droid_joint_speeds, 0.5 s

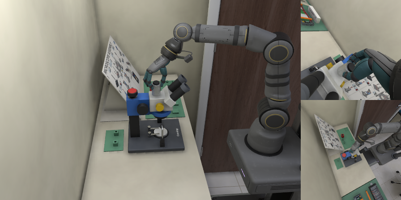R joints 17 3 -2 89 22 59 -39, 496 -81 1082, 0 0 -100, 97 23 0, 26, tips 12 20 104, 20 58 105, 5 59 105. Torso joints 463. Base. Camera 559 763 1597, -4 -82 -57, -100 6 -2

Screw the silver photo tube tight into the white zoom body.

[-0.25, 0.08, 0.30, -0.09, -1.58, 0.36, 2.85, 0.86, 0.000, 0.002, -0.001, 0.000, 0.000, 0.000, 0.000, -0.002, 0.000, 0.000, 0.000, 0.000, 0.000]
